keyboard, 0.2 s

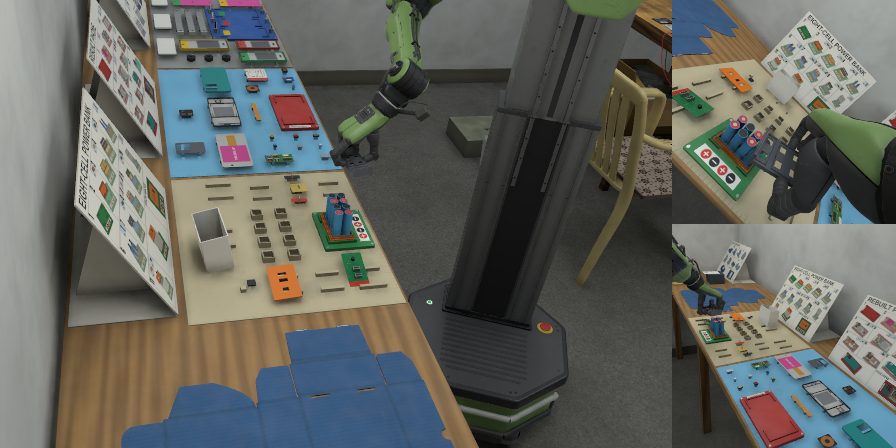R 118 790 1311, -4 100 7, -90 0 -43, 25, tips 16 19 106, 16 75 107, 6 44 63, -10 42 56. Base. Camera 922, 6 59 81, 99 -10 0

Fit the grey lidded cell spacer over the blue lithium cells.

> x15 B 0 0 5.9
